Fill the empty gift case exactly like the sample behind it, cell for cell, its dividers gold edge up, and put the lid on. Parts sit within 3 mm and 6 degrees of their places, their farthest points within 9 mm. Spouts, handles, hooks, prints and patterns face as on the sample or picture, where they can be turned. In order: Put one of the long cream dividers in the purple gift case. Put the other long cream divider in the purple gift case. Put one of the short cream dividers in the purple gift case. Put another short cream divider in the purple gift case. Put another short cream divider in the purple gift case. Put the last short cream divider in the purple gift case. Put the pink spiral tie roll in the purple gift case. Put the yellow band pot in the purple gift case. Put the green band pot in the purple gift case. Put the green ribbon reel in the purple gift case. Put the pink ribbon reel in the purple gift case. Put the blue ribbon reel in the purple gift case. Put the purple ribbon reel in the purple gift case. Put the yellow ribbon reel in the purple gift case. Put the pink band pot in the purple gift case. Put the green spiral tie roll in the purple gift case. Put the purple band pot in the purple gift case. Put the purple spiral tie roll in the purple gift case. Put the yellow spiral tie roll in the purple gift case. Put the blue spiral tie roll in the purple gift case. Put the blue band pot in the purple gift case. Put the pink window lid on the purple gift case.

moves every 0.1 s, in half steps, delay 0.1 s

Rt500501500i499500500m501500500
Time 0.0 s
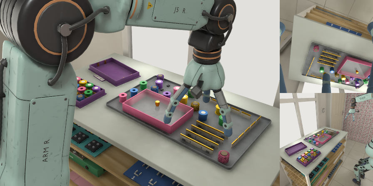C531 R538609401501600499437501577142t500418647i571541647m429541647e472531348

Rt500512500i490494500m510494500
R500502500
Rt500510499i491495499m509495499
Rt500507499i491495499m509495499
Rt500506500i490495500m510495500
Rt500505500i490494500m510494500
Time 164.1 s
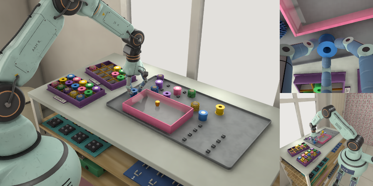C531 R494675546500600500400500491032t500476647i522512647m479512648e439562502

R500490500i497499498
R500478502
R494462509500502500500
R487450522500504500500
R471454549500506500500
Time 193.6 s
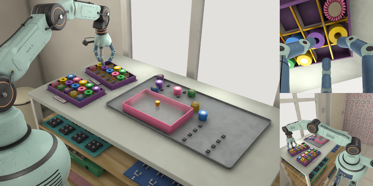C531 R456668611501600501509499600044t500470646i526515647m474515647e416587536

R590498446
R590500444
R590500446
R592500445
R590500444
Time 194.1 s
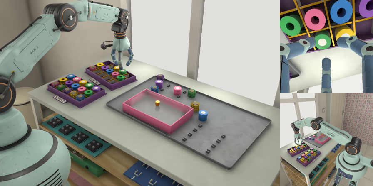C531 R481668596501600501508499600044t500470646i526515647m474515647e428586529

R590502444
R588502446
R576502453
R559500464500500500500
R541500474
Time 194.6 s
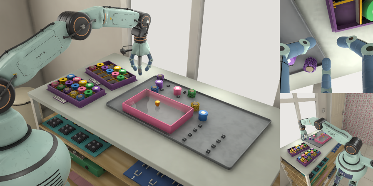C531 R503668582500600500508500600044t500470646i526515647m474515647e441591522

R526500483
R512500494
hold
R500500500
hold
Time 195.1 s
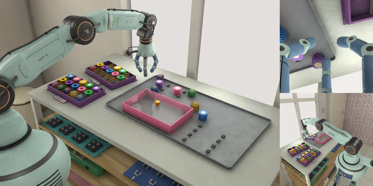C531 R508668579500600500509500600044t500470646i526515647m474515647e445595520

B499500500
B492500500
B479499500
B464499500
B451499500
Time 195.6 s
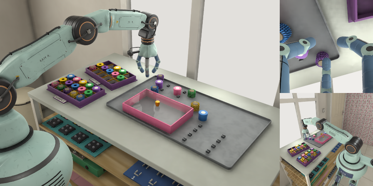C531 R512668576501600500509500600044t500470646i526515647m474515647e448595518

B444499500
B442498501
B443498501
B450499500
B459499500
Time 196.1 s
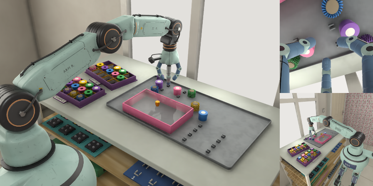C531 R536668556500600500508500600044t500470646i526515647m474515647e470595499

B473499500
B488500500
hold
hold
hold
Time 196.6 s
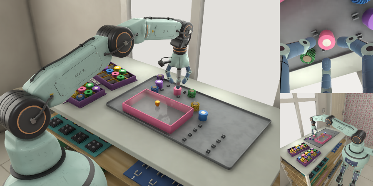C531 R543668550500600500508500600044t500470646i526515647m474515647e480595491

hold
hold
hold
hold
hold
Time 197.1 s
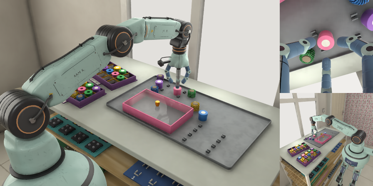C531 R543668550500600500508500600044t500470646i526515647m474515647e480595491

R502506500
R502512498
R502522498
R502528498
R502526500
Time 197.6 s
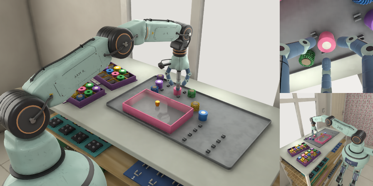C531 R544672550500600500508500600044t500470646i526515647m474515647e481596491

R502516500
R500508500
hold
hold
hold
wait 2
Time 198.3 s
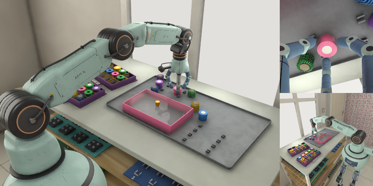C531 R544675550500600500508500600044t500470646i526515647m474515647e481598492

R500500502
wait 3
Rt500505500i495498500m505497500
hold
Rt500505500i495498500m505497500
Rt500505500i496497500m505497500
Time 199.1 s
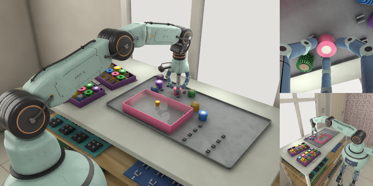C531 R544675550500600500508500600037t500474646i523513647m477513647e481598492

Rt500501500i499499500m501499500
Rt500503499i495497498m505497498
R500496500m505497497
R500488500
R496474501m504498498
R490458506i496498498
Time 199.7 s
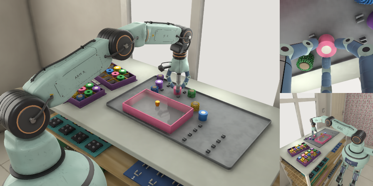C531 R544673550500600500508500600033t500476647i521512647m479512646e481596492

R476454517
R456464533500500502500
R438476548
R428490556
R429498552
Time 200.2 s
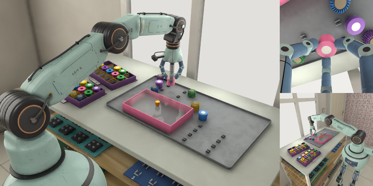C531 R535664557500600500509500600033t500476647i521512646m479512646e476592494

R439500544
R456500531
R473500521
R485500511
hold
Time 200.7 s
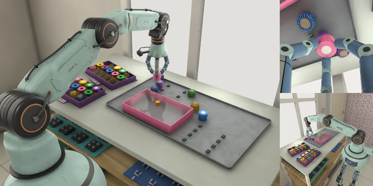C531 R521663567500600500509500600033t500476647i521512646m479512646e468590499

hold
R500500500
hold
B503500500
B511500500
B523501500
